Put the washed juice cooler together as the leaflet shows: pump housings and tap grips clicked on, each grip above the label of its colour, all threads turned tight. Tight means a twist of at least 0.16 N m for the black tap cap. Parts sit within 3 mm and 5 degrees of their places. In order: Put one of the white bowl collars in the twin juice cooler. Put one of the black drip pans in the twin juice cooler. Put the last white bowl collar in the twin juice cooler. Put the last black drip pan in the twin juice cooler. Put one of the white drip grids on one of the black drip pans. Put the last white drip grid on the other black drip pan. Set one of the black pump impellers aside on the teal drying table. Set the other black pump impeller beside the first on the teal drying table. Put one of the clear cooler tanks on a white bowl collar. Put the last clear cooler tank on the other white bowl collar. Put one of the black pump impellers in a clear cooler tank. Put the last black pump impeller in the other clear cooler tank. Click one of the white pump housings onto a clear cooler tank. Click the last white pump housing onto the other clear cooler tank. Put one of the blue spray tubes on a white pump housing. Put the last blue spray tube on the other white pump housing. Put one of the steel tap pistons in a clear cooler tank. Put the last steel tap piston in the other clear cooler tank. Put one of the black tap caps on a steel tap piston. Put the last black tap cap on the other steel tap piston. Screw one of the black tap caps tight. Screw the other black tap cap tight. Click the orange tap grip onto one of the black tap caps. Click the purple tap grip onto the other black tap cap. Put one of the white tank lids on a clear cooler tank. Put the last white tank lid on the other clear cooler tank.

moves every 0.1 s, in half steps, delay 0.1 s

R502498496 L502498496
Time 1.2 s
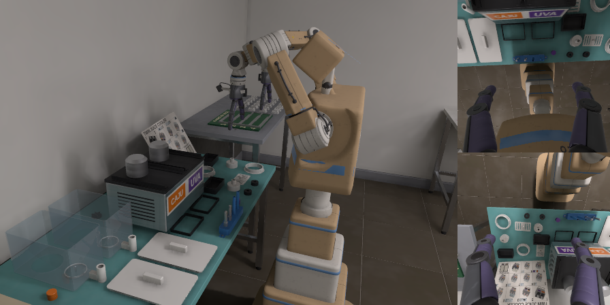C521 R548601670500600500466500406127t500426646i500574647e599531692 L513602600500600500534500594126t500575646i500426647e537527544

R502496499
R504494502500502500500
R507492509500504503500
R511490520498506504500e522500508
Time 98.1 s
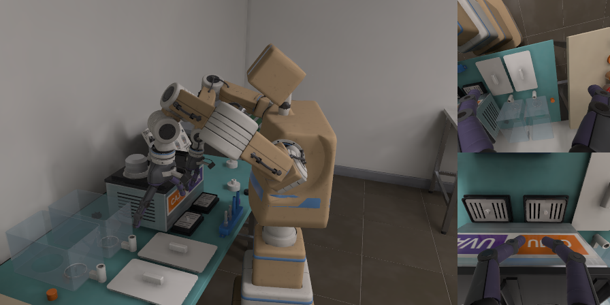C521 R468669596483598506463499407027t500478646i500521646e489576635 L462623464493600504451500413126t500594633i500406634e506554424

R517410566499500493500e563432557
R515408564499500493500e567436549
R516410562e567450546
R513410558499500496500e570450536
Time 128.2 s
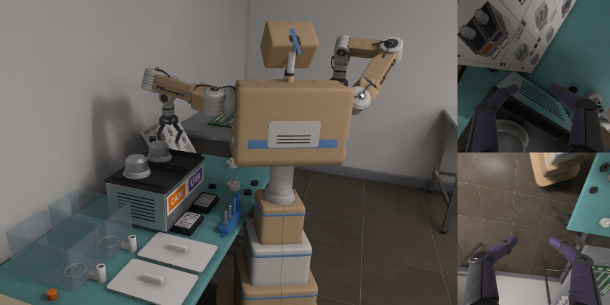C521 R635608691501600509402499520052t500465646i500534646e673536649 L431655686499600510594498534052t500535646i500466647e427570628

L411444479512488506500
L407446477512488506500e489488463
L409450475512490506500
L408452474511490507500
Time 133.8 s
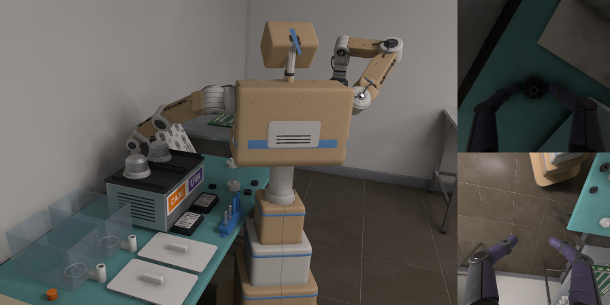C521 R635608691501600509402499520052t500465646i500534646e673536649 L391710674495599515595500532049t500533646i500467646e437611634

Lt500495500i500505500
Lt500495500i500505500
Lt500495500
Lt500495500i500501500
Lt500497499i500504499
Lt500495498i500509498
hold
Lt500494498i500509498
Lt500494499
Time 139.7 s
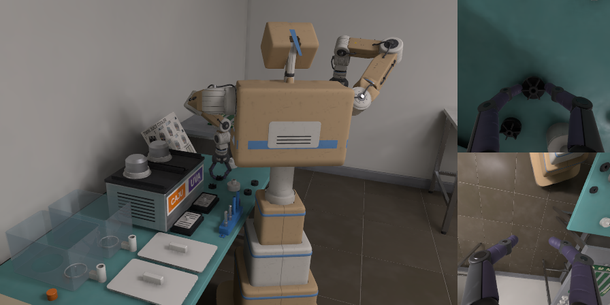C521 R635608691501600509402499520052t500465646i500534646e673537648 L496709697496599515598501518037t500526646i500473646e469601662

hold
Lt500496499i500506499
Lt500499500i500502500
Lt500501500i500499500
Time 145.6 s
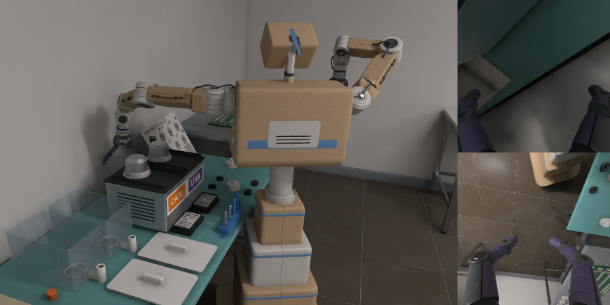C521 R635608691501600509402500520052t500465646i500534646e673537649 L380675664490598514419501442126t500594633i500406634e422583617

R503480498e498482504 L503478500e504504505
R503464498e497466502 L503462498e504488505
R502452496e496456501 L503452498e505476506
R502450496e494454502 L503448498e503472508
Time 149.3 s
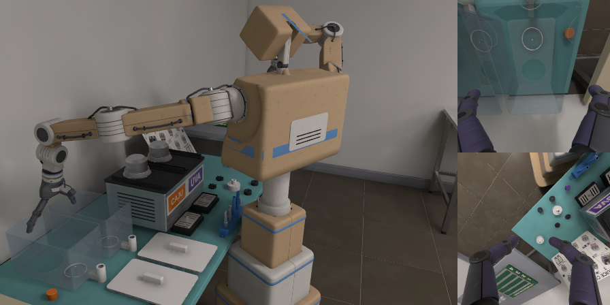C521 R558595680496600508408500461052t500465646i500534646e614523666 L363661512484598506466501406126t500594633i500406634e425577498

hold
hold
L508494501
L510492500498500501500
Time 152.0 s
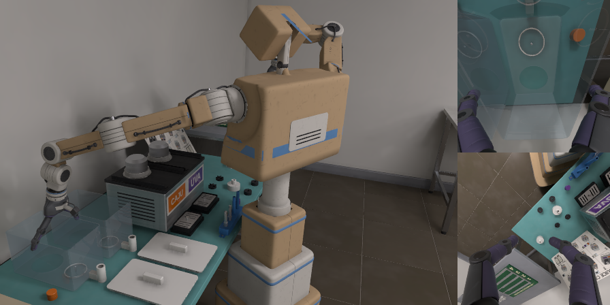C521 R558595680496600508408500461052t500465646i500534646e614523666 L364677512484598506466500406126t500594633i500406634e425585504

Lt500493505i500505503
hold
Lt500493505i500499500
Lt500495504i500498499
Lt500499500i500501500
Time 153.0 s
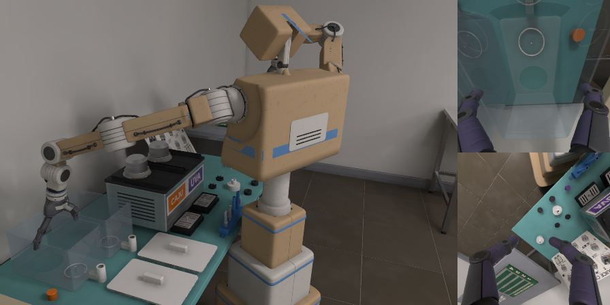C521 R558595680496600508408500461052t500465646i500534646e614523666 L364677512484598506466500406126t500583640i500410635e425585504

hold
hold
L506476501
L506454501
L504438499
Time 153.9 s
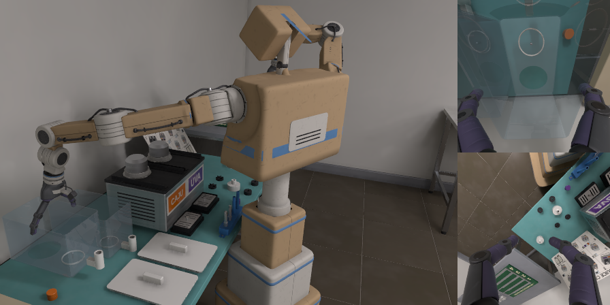C521 R558595680496600508408500461052t500465646i500534646e614523666 L364661512483598506466500406126t500582640i500410635e426577496

L502420499
L498418497
L496418498
L494418502
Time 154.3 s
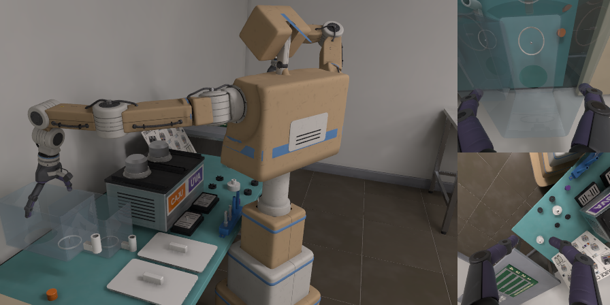C521 R558595680496600508408500461052t500465646i500534646e614523666 L363645511483598506466500406126t500582640i500410635e426571496

L491420505
L487422510e485442568
L485422520e489448598
L490430539
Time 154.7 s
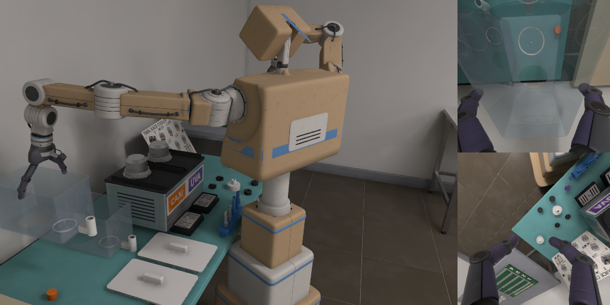C521 R558595680496600508408500461052t500465646i500534646e614523666 L360630513484599507466501406126t500583640i500410635e424560504

L498438555e498470565
L511452565e502470516
L521464565e507470489
L529468569e508472488
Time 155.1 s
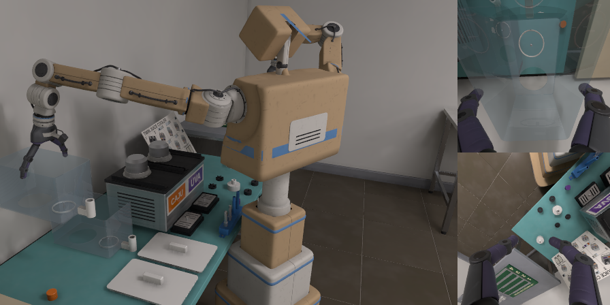C521 R558595680496600508408500461052t500465646i500534646e614523666 L359619525483598506466500406126t500582640i500410635e423552516

L534470568e507480499
L538470570e508478507
L538472567e509478511
L539472566e508478517
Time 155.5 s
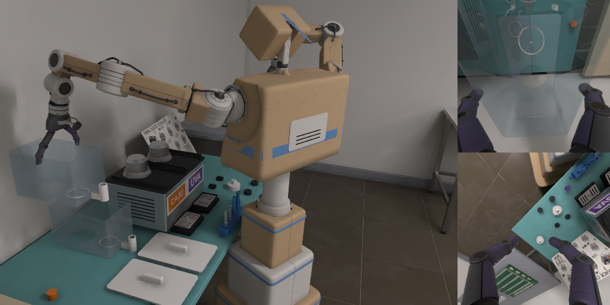C521 R558595680496600508408500461052t500465646i500534646e614523666 L365614539483598505466499406126t500582640i500410635e425547514

L540472563e507480522
L541472562e509480524
L544472562e510478525
L547474562e509478531
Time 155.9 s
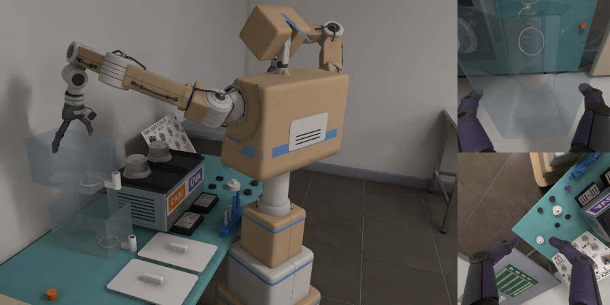C521 R558595680496600508408500461052t500465646i500534646e614523666 L372610553483598505466499406126t500582640i500410635e426542517

L546474561e511480533
L546474558e511482533
L549474558e515476532
L552474556e518470532
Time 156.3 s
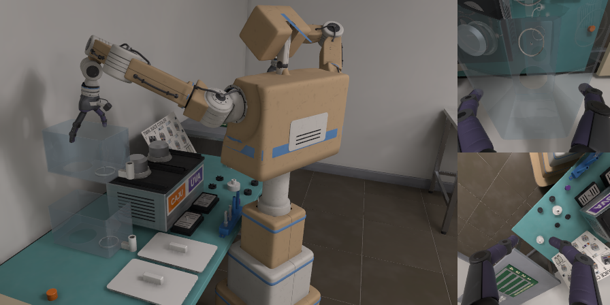C521 R558595680496600508408500461052t500465646i500534646e614523666 L381606567483598505466499406126t500582640i500410635e428537522

L554472555e522468534
L555474553e523470535
L557476552500500500500e523472535
L558478551e521476537
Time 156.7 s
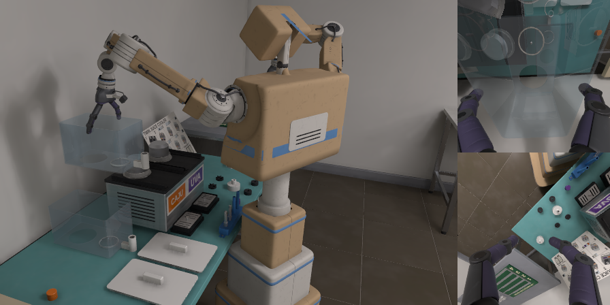C521 R558595680496600508408500461052t500465646i500534646e614523666 L392602578483598505466499406126t500582640i500410635e432531528

L560478550e520482535
R503498498 L562480545e523480533
L565482543e525478531
L565486537e522484528
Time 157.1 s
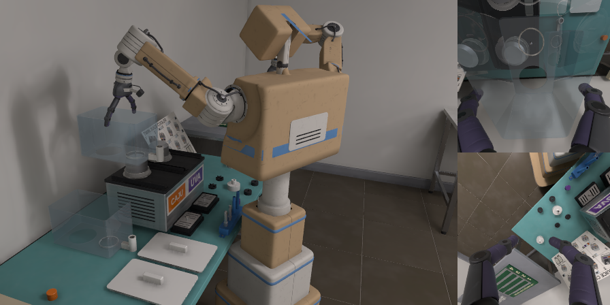C521 R558595680496600508408500461052t500465646i500534646e614523666 L404599589483598505467499406126t500582640i500410635e437526535

L570488536e520488528
L571494531e520486522
L570502524e519486518
L562516510e509496511
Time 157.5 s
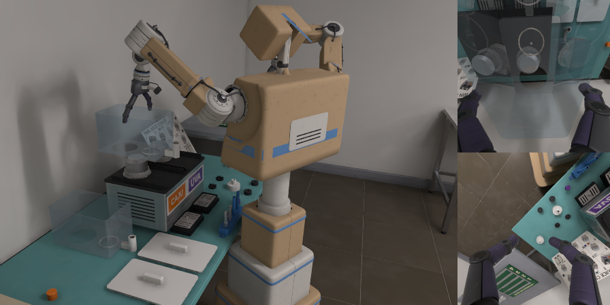C521 R558595680496600508408499461052t500465646i500534646e614523666 L419598597482598505467499406126t500582640i500410635e441522540

L550522501e498506507
L529514498e497508505
L509502498e498504504
Le500502503
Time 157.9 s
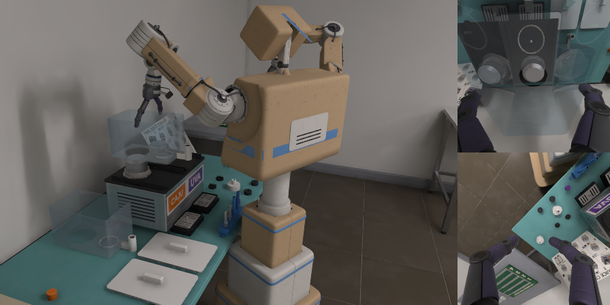C521 R558595680496600508408499461052t500465646i500534646e614523666 L427603598483598506466499406126t500582640i500410635e442522541

hold
hold
hold
L502494496
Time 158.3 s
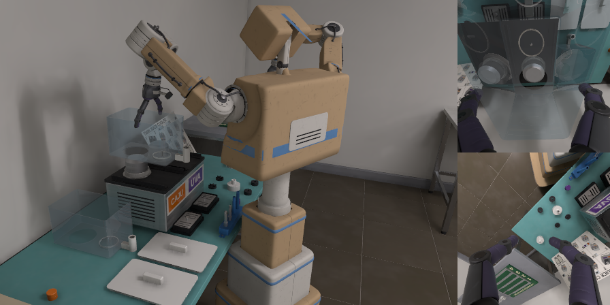C521 R558595680496600508408499461052t500465646i500534646e614523666 L427603598483598506466499406126t500582640i500410635e442522541

L501494494
hold
hold
hold
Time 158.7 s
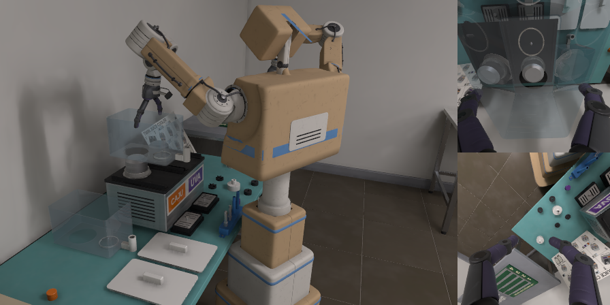C521 R558595680496600508408499461052t500465646i500534646e614523666 L427603598483598505466499406126t500582640i500410635e442522541

L502508496503500500500
L502522496
L502530496501500502500
L503532498501500502500
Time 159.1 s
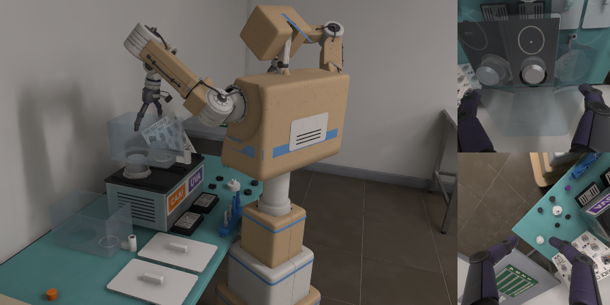C521 R558595680496600508408499461052t500465646i500534646e614523666 L427607598483598506466500406126t500582640i500410635e440524540

L502532499
L503532498
L502532496e493516511
L503528498e496514511
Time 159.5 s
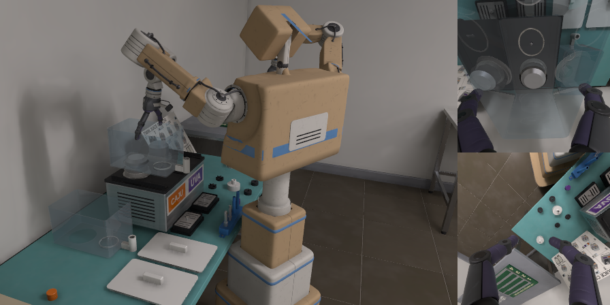C521 R558595680496600508408499461052t500465646i500534646e614523666 L427615598482598507466500406126t500582640i500410635e437528541

L503514498e497510510
Le499504506
hold
hold
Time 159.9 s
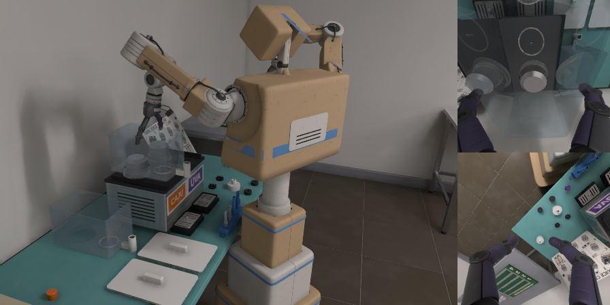C521 R558595680496600508408499461052t500465646i500534646e614523666 L427619598482598507466500406126t500582640i500410635e437530542

L500500497
L500508497
L500510497
L502508499
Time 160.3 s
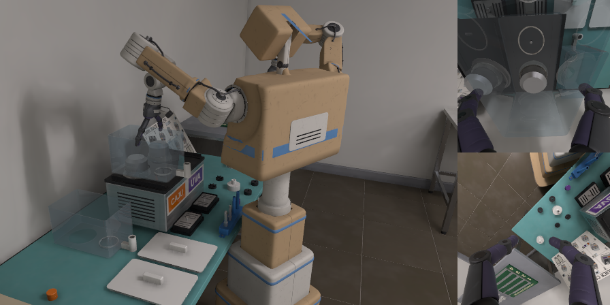C521 R558595680496600508408499461052t500465646i500534646e614523666 L427621598482598507466500406126t500582640i500410635e436531543

hold
L503496498
hold
hold
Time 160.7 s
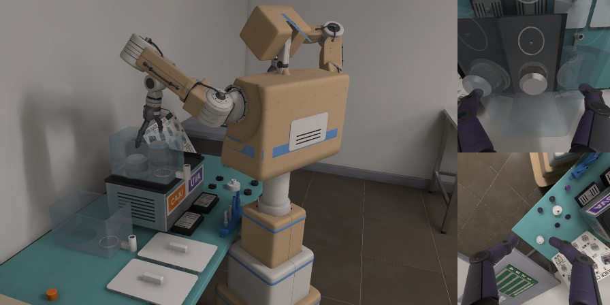C521 R558595680496600508408499461052t500465646i500534646e614523666 L427622598482598507466500406126t500582640i500410635e436532543

L503500498
L503506498
L502510499
L502508499
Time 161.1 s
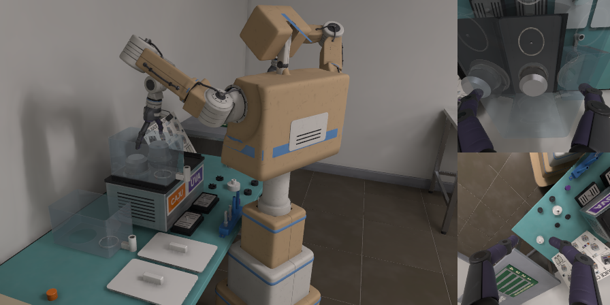C521 R558595680496600508408499461052t500465646i500534646e614523666 L427624598482598507466500406126t500582640i500410635e435533543

hold
L502496496500500500500
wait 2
L502498499t500477508i500536513
Lt500493503i500512506
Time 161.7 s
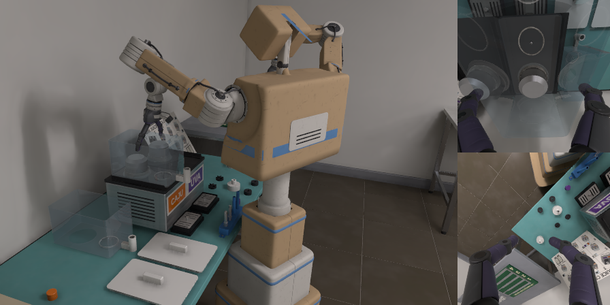C521 R558595680496600508408499461052t500465646i500534646e614523666 L427626598482598507466500406126t500582640i500410635e435534544

Lt500501500i500499500
L502496496500500500500t500503498i500496498
L502496496t500503497i500495498
hold
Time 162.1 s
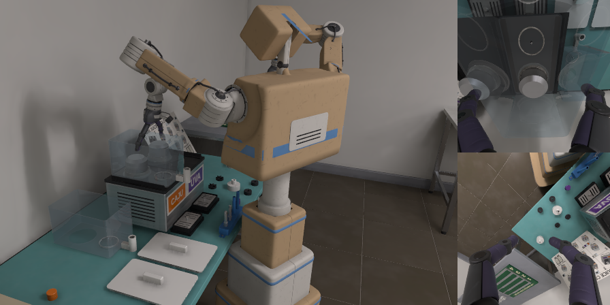C521 R558595680496600508408499461052t500465646i500534646e614523666 L427626598482598506466500406126t500586638i500407634e435534544

Li500498499
Lt500506497i500502501
Lt500506497
Li500502501
hold
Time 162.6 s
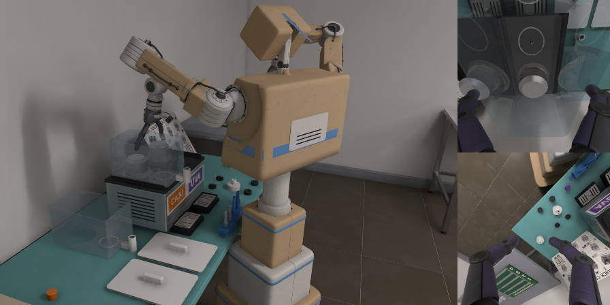C521 R558595680496600508408499461052t500465646i500534646e614523666 L427626598482598506466500406126t500592634i500406634e435534544

hold
L499470496
L493442488
L471442464e503472459
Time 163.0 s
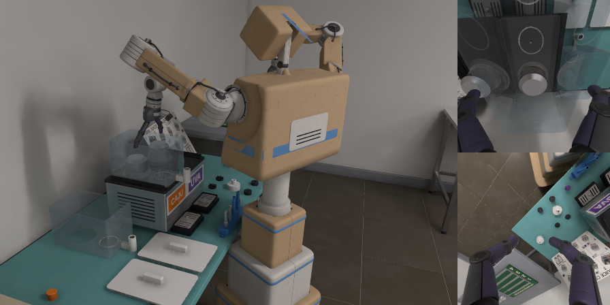C521 R558595680496600508408499461052t500465646i500534646e614523666 L426622598482598506466500406126t500593633i500406634e435533543

L446454438e493482439
L429468424t500501500e485494430
L424478417e484502428
L427488418e486510434
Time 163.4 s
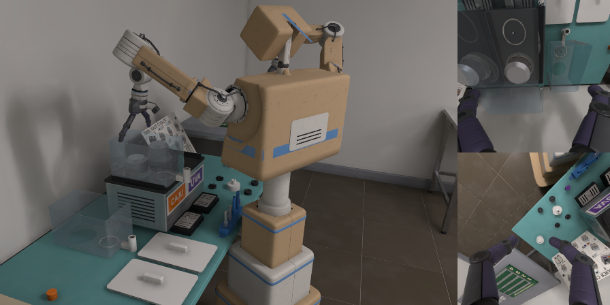C521 R558595680496600508408499461052t500465646i500534646e614523666 L414613585483598507466501406126t500594633i500406634e434529530

L427492418e489514437
L428500419
L430510418e483534450
L435532424e480546459
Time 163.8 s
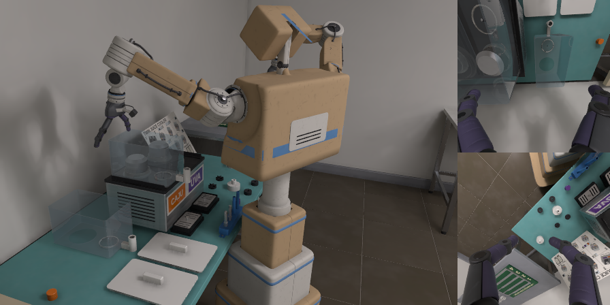C521 R558595680496600508408499461052t500465646i500534646e614523666 L398613567483598507466501406126t500594633i500406634e431532515

L443554435497500500500e479556471
L457578455e476566486
L471592480e478562502
L478602495e479568512
